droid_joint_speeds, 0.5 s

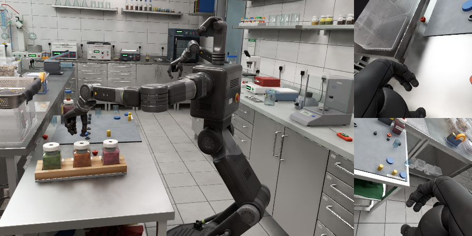R joints 81 80 -51 119 -93 83 -155, 397 -337 304, 0 0 -100, 97 25 0, 30, tips 15 25 125, 24 69 126, 6 69 125, -10 40 66, -21 39 60. L joints 86 92 -89 100 86 -50 6, 425 509 143, -1 0 -100, -100 6 1, 37, tips 15 -22 124, 23 -74 125, 6 -75 125, -10 -40 65, -22 -40 59. Torso joints 339. Base. Camera -530 1485 585, 43 -86 -26, -89 -45 5

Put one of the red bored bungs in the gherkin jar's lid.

[0.00, 0.00, 0.00, 0.00, 0.00, 0.00, 0.00, 0.69, 0.000, 0.000, 0.000, 0.000, 0.000, 0.000, 0.000, 0.000, 0.000, 0.000, 0.000, 0.000, 0.000, 0.000, 0.000, -0.30, -0.24, -0.15, 0.41, -1.06, 0.13, 1.34, 0.54, -0.001, 0.022, 0.003, 0.000, -0.012, 0.001, 0.000, -0.010, 0.004, -0.001, 0.000, 0.003, 0.000, 0.000, 0.000, 0.000, 0.000, 0.000, 0.000]
